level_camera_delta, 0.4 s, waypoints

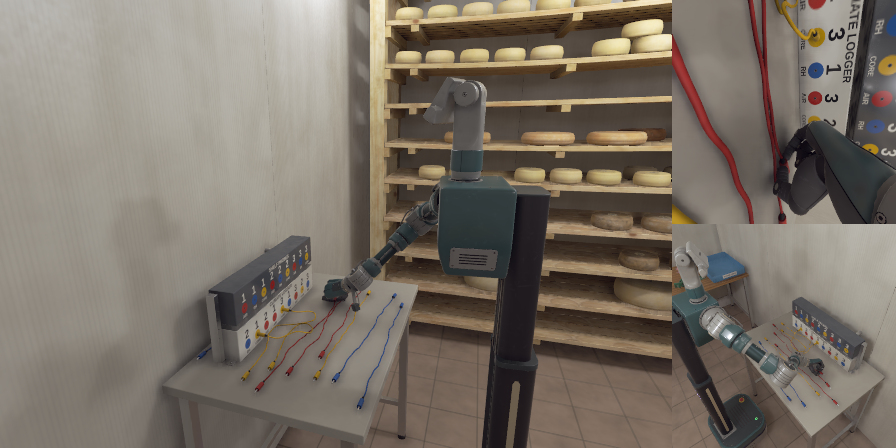R -22 731 1469, 3 72 70, -100 0 4, 2, tips 17 34 106, 18 58 108, 6 43 65, -9 40 58, -21 40 53. Base. Camera 733, -1 27 96, 100 2 0

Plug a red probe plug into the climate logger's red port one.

R499456498500498500498t501504498i501496498m500501498r499503498l500500499 B500500500
